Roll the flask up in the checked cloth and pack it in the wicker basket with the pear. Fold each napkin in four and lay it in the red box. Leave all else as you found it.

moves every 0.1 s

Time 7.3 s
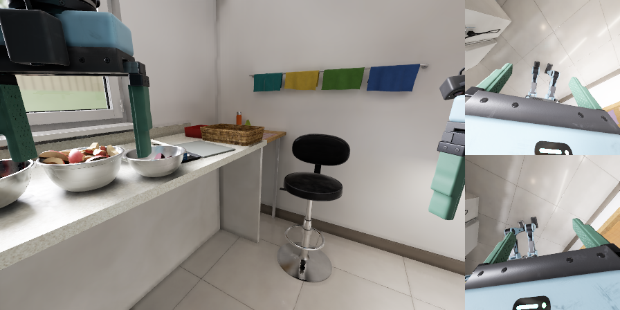C515 R573533302500600500599500510110e616495241 L459517303500600500599500511110e409499257 E494516

hold
E491501
E468505
E436511
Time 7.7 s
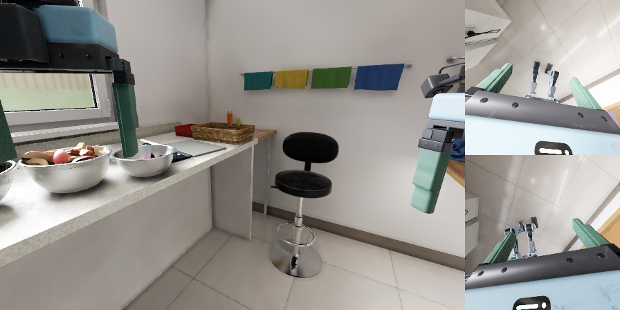C515 R567533308500600500598500518110e615495250 L453517300500600500598500518110e407498251 E489516

E403516
E377520
E363522
E363522
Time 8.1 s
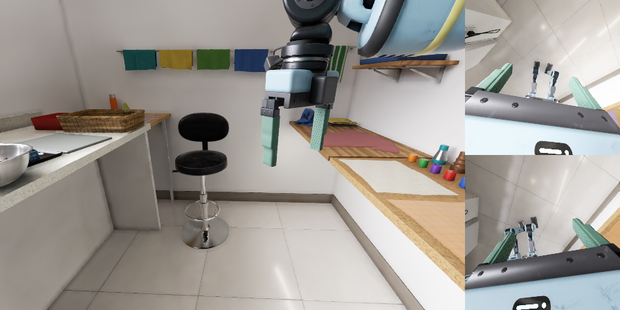C520 R525531329499600500581500558110e593493298 L426515274500600500581500559110e405497209 E464520

E377520
E404515
E440510
hold
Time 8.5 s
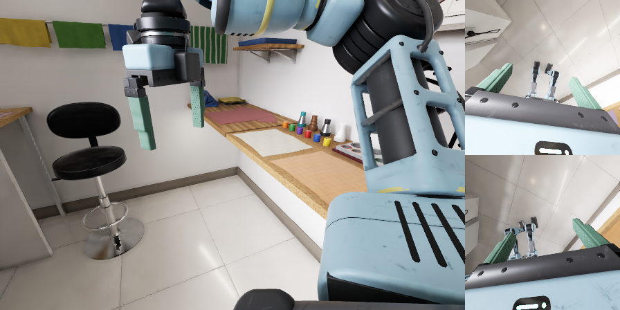C524 R474529330499600500545500589110e549492333 L412513235500600500545500589110e423495168 E436525

hold
hold
hold
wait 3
E511498
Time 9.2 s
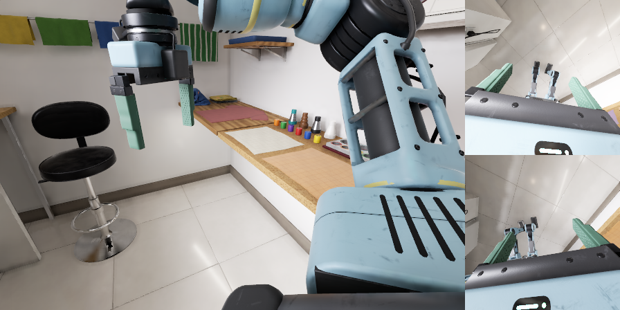C524 R472529330499600500543500590110e547491334 L411513233500600500543500590110e424495166 E435525

E535495
E568490
E600485
E626482
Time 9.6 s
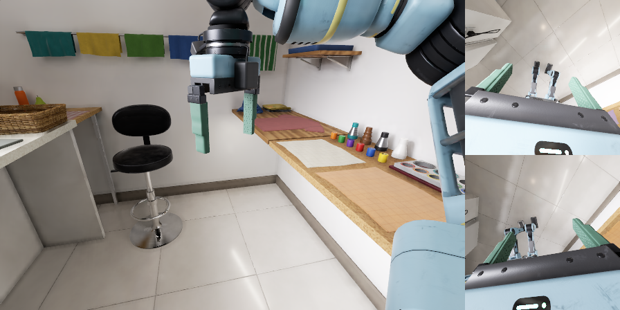C522 R504530333499600500569500573110e578493314 L418514259500600500568500573110e410496191 E453522

E643480
E648479
E642480
E624482
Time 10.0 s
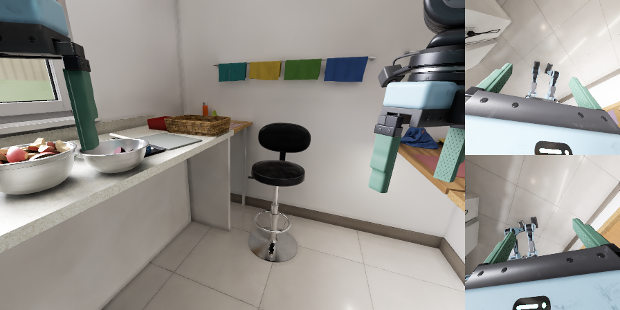C517 R560532313500600500597500525110e613494259 L448516296500600500597500526110e405498243 E485518

E596486
E561491
hold
hold
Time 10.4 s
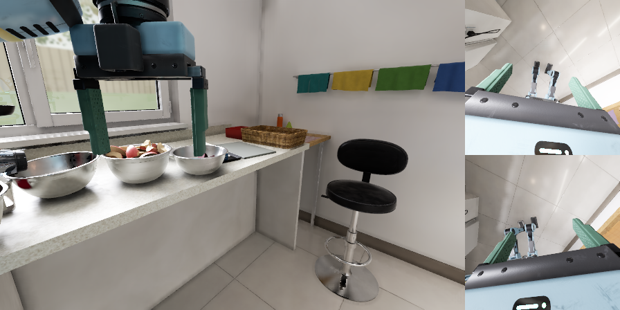C514 R586533287500600501600500492110e617496219 L474517309500600500600500492110e416499273 E504515

hold
hold
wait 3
E499511
E497535
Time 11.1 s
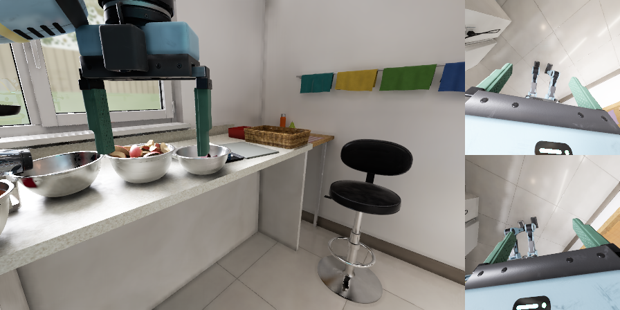C515 R586533286500600501600500491110e617495218 L475517309500600500600500491110e417499274 E505516

E494568
E491600
E489623
E488633
